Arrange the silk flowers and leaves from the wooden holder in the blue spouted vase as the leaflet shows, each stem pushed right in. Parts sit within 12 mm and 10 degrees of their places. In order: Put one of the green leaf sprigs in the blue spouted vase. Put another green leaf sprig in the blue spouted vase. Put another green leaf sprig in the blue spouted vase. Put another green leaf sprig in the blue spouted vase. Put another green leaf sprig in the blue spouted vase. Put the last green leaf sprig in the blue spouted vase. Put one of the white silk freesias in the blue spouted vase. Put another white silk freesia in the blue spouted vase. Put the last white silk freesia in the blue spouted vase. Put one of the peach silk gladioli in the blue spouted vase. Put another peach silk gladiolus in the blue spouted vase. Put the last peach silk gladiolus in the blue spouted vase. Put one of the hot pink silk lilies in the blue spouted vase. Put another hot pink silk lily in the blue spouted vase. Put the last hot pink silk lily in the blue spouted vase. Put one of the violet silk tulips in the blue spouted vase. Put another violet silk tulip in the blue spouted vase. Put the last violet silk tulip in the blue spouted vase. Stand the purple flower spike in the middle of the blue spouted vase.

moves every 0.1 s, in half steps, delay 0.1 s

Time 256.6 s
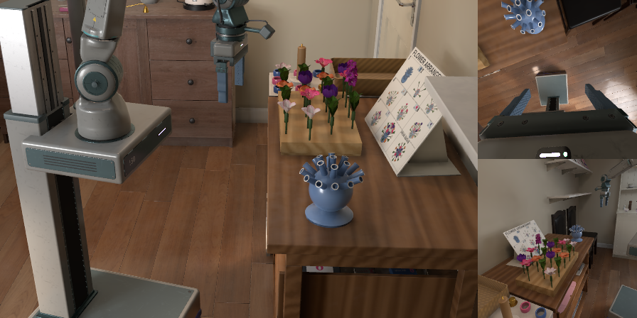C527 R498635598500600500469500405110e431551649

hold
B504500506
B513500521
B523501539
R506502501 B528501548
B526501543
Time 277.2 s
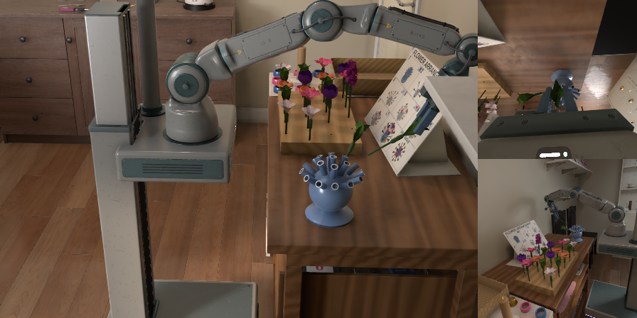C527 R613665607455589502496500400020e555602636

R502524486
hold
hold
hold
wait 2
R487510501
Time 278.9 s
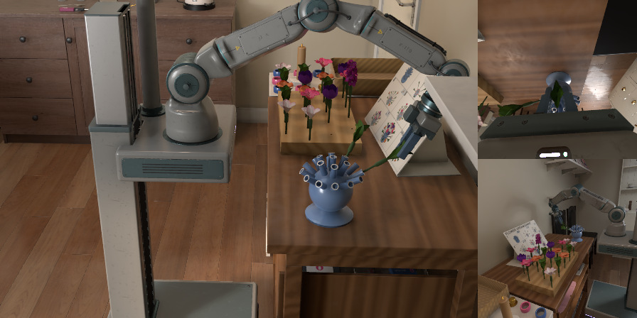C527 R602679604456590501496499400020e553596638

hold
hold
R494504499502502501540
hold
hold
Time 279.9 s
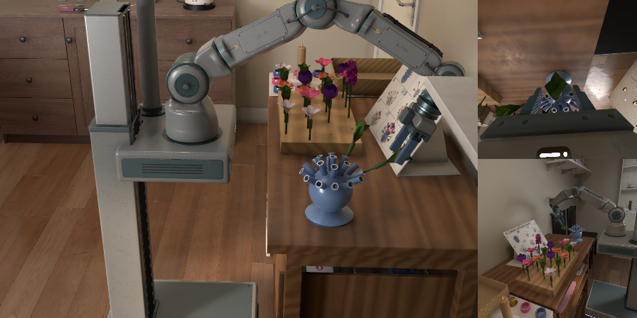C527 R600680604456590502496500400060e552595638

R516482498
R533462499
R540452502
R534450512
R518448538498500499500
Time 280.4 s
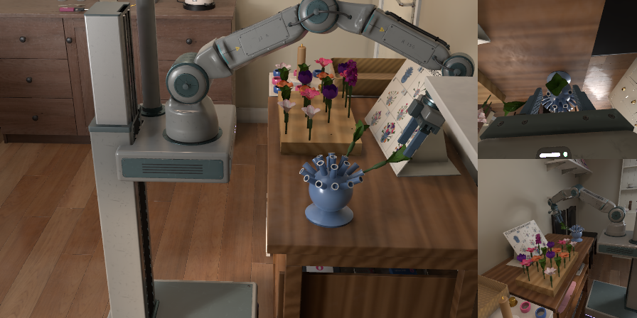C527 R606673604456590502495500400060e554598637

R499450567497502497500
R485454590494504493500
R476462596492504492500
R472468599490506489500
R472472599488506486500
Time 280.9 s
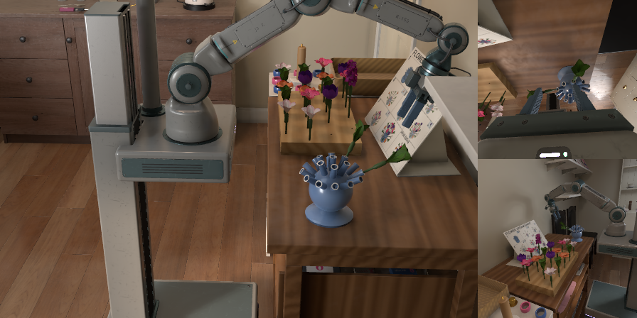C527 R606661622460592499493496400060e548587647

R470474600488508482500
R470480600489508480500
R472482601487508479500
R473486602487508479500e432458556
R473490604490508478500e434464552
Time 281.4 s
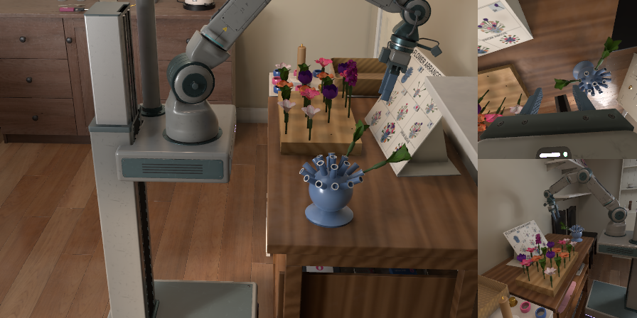C527 R598655648475596491485487402060e530570663

R473494604492508479500
R473496602492508477500
R473500602493506475500
R475502604493506475500
R475504604494506473500
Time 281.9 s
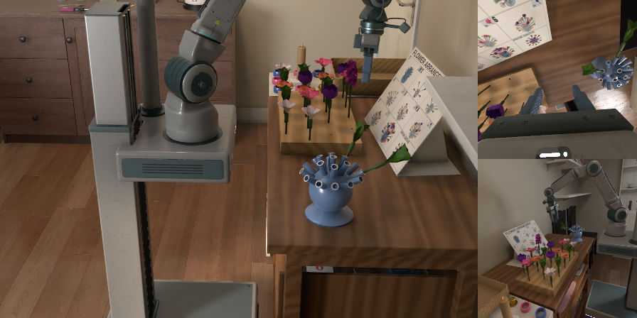C527 R591654675495598483475483405060e514562675

R476508605497506472500
R476510605499506471500
R479514604499506471500
R479516604499504471500
R479516604500502470500
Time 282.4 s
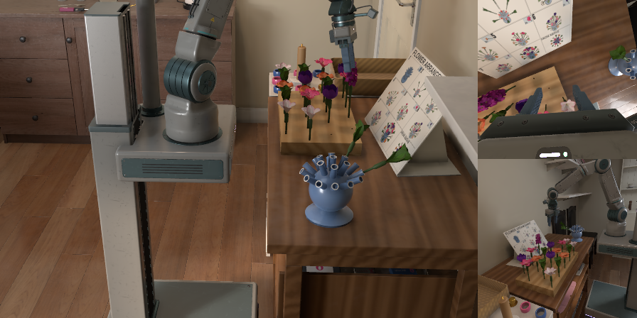C527 R585656703519596480466487407060e502560684

R479518604500500470500
R479520604501500472500
R479524604500498474500
R480526602500496476500
R480530602500496480500
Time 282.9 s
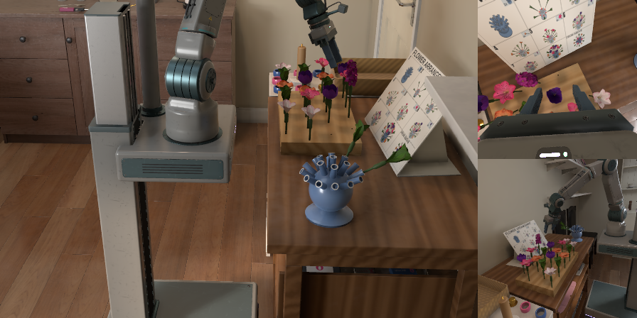C527 R580661731543588480463496407060e493565699

R483538595499498487500e477552573
R487546586499498491500e484556567
R494546559
R502538531
R504522511
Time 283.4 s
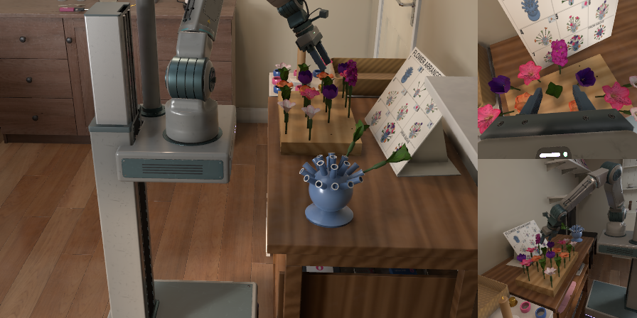C527 R576672754553582480465500406060e488578717

R501508503501500498500
hold
hold
hold
hold
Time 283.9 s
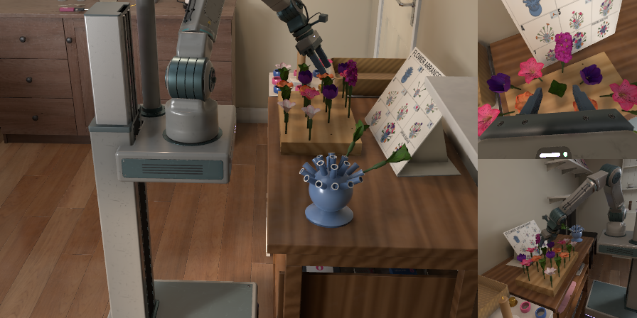C527 R576674756554582480465500406060e488580719

hold
R507522499500498500500
R514542497499498502500
R517554496
R516550494
R511542494
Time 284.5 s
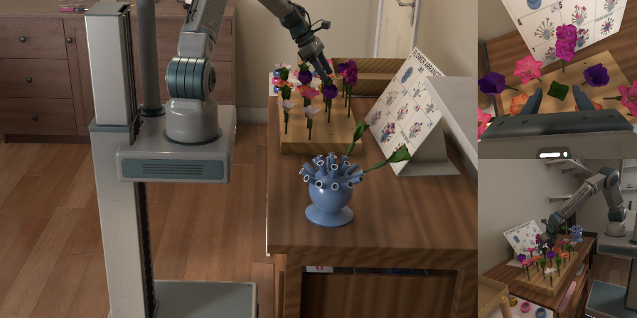C527 R579682755553582480466500406060e491584721

R511534496
R506520496
hold
hold
R500500500500500500460
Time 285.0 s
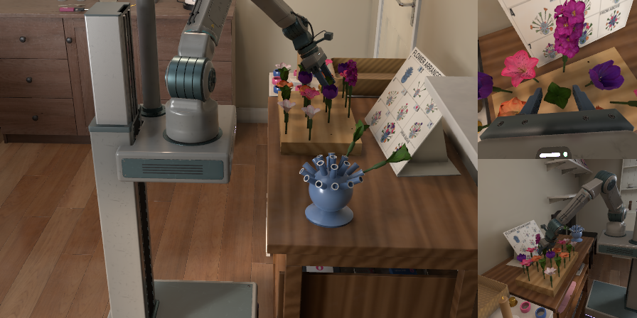C527 R581689754554582480466500406060e493588724

R500500500500500500460
R500500500500500500460
R500500500500500500490
R500500500500500500490
R500500500500500500490
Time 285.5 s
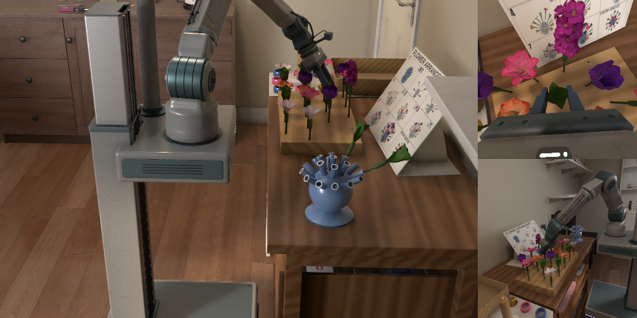C527 R581689755554582480466500406035e493588724

R500500500500500500490
R500500500500500500490
R501500498500500500490
R501500498500500500490
R501500498500500500490
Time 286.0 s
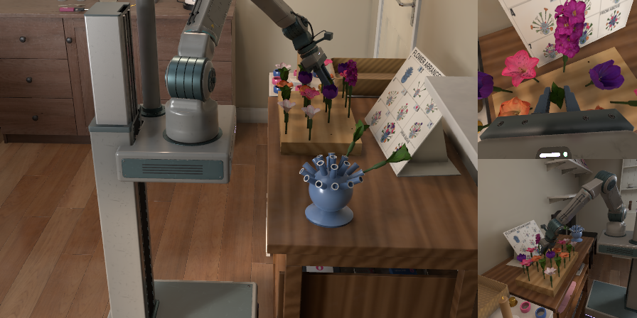C527 R581689755554582480466500406025e493588724

R500500500500500500490
R498500499500500500490
R498500499500500500490
R500496500500500500490
R500476500
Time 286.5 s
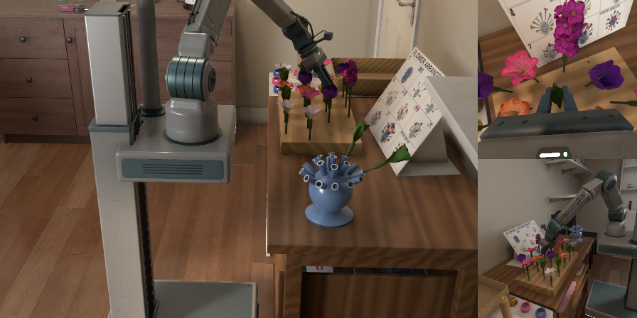C527 R581689755554582480466500406020e493588724

R500452500
R501432498
R502424496
R507412490504498502500
R512402481507498503500
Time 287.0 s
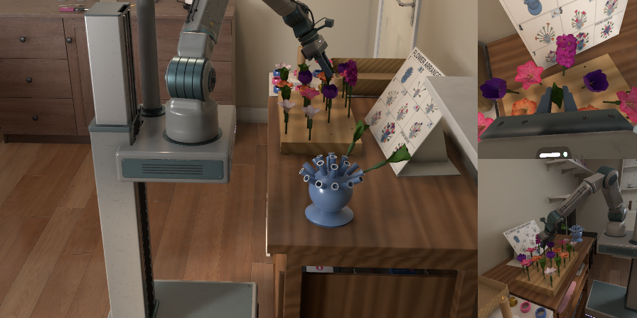C527 R581676754554582481466500406020e492581719

R520400465510498507500
R527408453513496510500
R533422438519494512500
R536436426522492514500
R536448417526490516500
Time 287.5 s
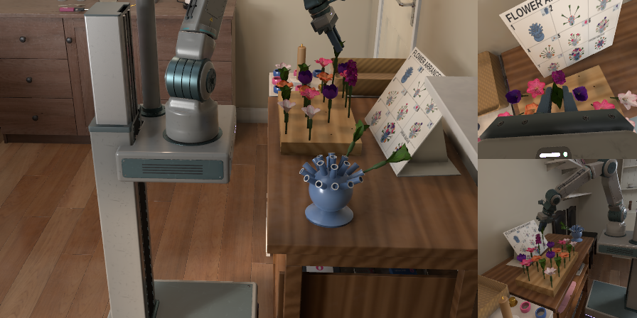C527 R587652744548587491469508405020e495566700

R534458412528490516500
R531468407531490518500
R528476405531490520500
R523482401531488520500
R518486399531488518500
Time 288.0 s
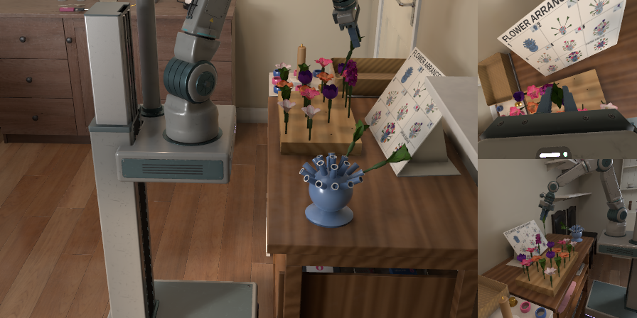C527 R595642721534592518474528407020e501557674

R510490396531490518500
R501494396530490517500
R495496395529488515500
R489498395528488512500
R482500394526490511500
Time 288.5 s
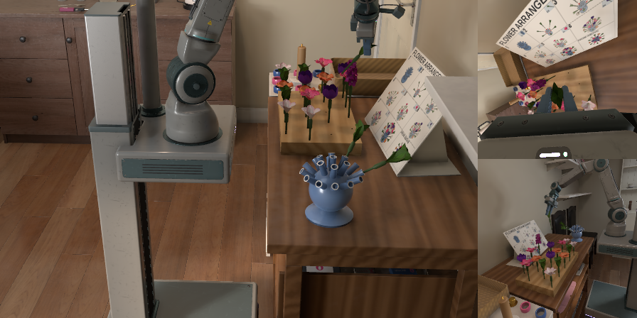C527 R596640694516587546477549416020e506556658

R478504395524490510500
R473506395521490507500
R472508394520492504500e520508465
R468508397519494502500
R468510397518494499500
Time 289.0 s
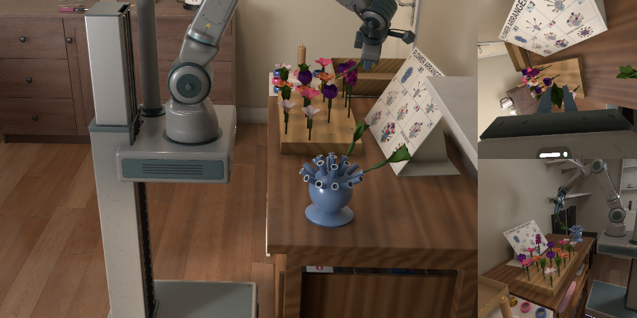C527 R590641666506576565480564426020e510557647

R468512397514494497500
R468514397512496497500
R468516397511496494500
R469516395510496491500
R472518394510498491500
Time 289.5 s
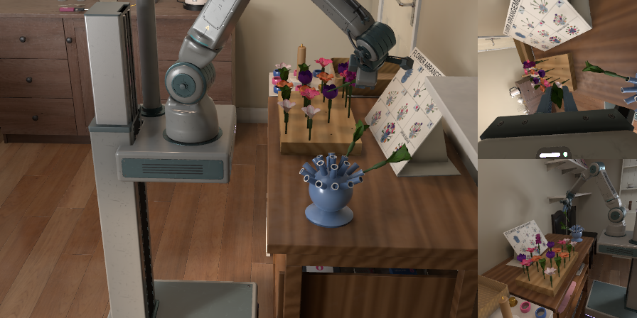C527 R582644639505566575485575435020e515560635

R473520395508500491500
R478522395507500490500
R482522394507500488500
R490524393505500489500e527542438
R497526392503502488500e527548438
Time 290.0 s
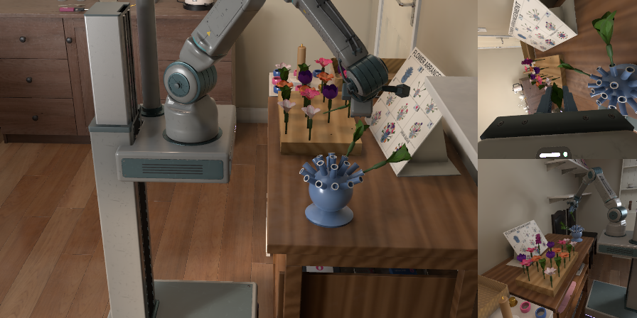C527 R575649611510559580493581441020e520568620

R505526393500502489500
R514528393500504489500
R522530394498504490500
R527532396497504492500
R533534403496504494500
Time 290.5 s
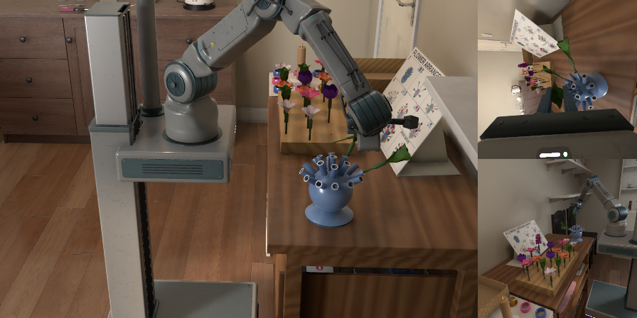C527 R577656582517557580500581442020e526583602

R534538412498504495500
R528538436
R518534462499502497500
R510518487
R505506498
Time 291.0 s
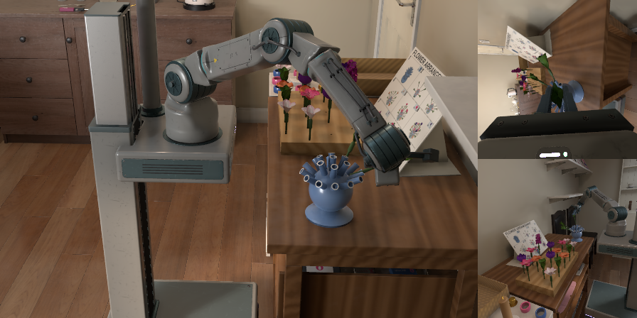C527 R584665562521558579502580441020e529602587

hold
hold
hold
hold
R500512504
R501524509
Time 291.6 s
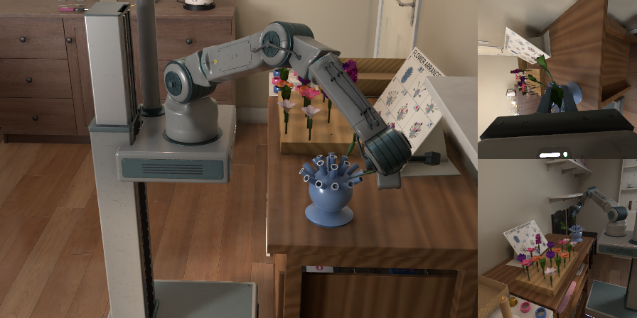C527 R585666562521558579502580440020e529603587

R502528512
R499522513
R500518515
R501518518
R498516521e511492516
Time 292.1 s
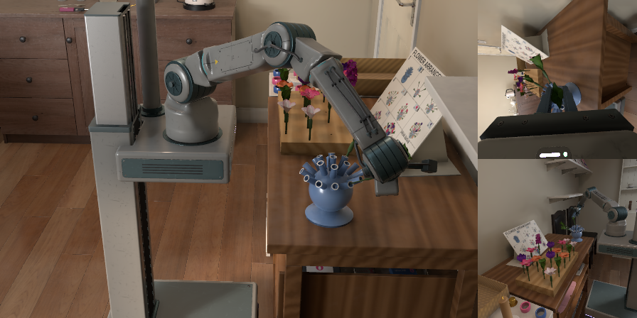C527 R585672565522558579502580440020e530603588

R490516522
R486516522
R485518524
R489516521
R491512520
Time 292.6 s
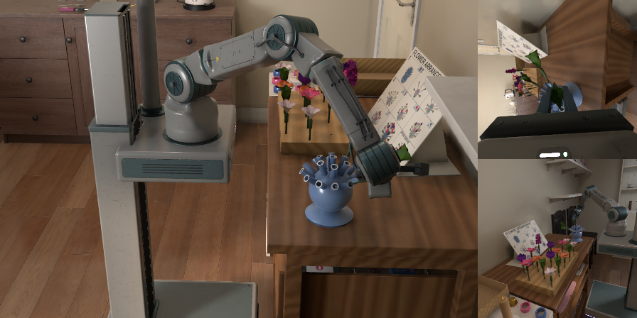C527 R582677571522558579502580440020e532600591

R493508510
hold
hold
hold
R498502504499498502540
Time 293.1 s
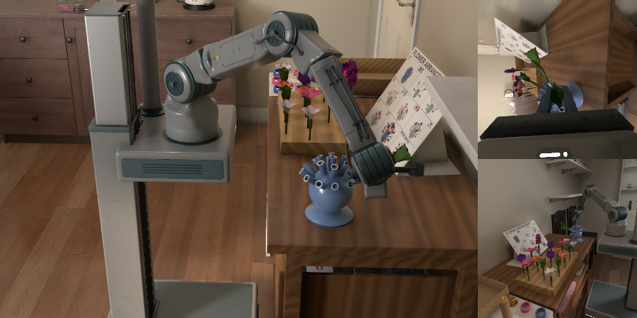C527 R581678573522558579502580440020e532598592

R498502504499498502540
R499502502500500500540
R498500499500500500523
hold
hold
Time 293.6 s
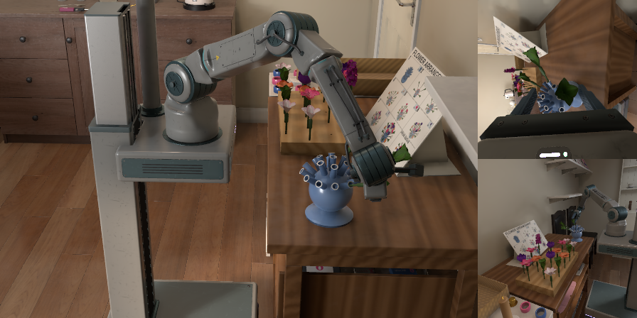C527 R581679573521558579502580440083e532598592

hold
hold
R504484480
R506468461
R504458450
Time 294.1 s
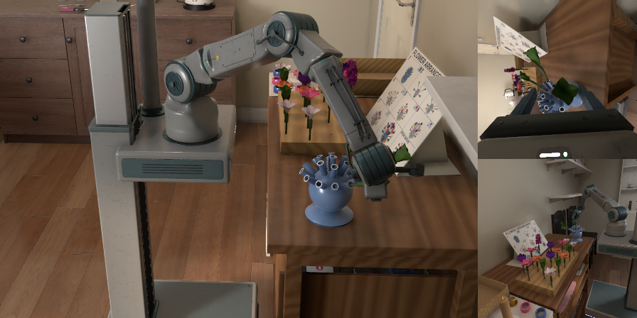C527 R581677572521558579502580440083e532599592

R502454455
R495444482
R487438516
R479438554499500502500
R474444580498500504478
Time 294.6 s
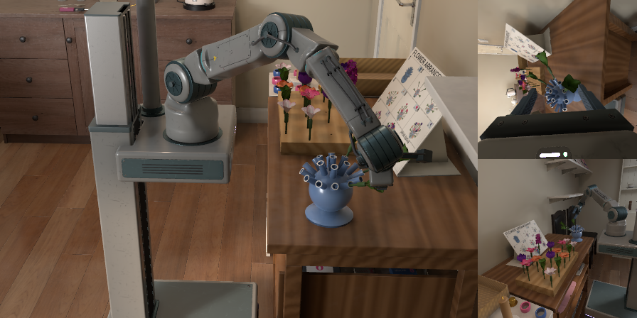C527 R581664565521558579502580440083e528596590

R474450596e480412576
R474456600500500504500
R477464603499500506500
R479468604499498506500
R480470607499498506500
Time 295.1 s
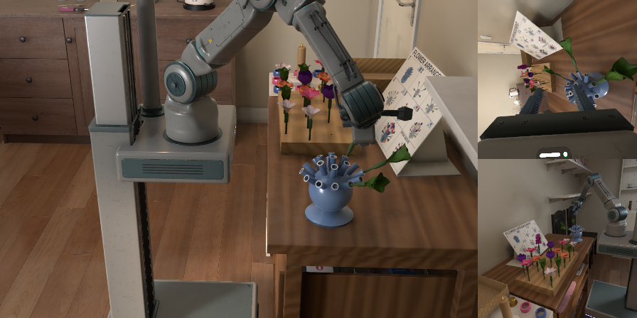C527 R574652589520559578498580440061e522575609

R484474607499498508500
R486476607497498507500
R490480609496498505500
R492484610492496503500
R494488609490496502500
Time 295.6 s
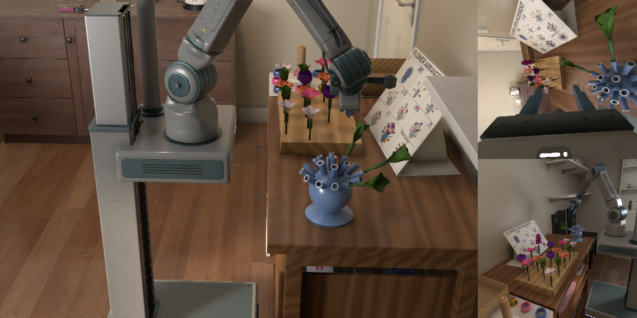C527 R570645618516562577495578438061e511561627

R497490608488494502500
R500492607487494501500
R502496607483492499500
R503500608481492498500
R503502608482492497500
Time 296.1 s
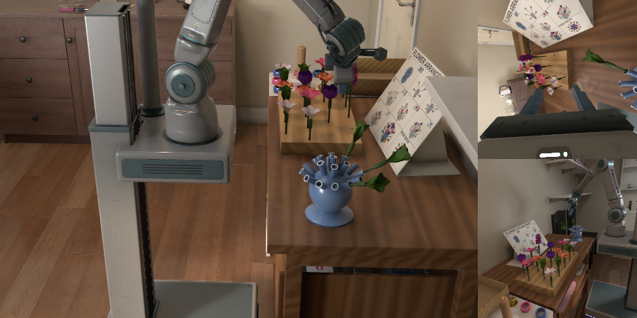C527 R570643646511571569498570429061e499553641

R504506606482492497500
R504508606482490497500
R506510607482490497500
R505512609483490495500
R503512608483490495500
